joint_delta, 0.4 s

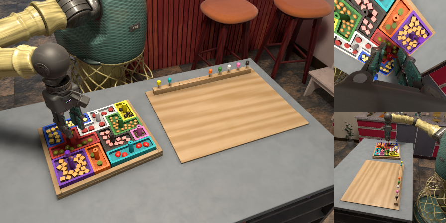R joints 140 91 54 119 -84 -103 25, 524 -548 133, -1 -1 -100, 8 -100 1, 32. Torso joints 559. Base. Camera 1127 -778 748, -49 53 -69, 73 69 2

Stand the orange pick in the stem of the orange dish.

R516447513511555500566500 B500500500
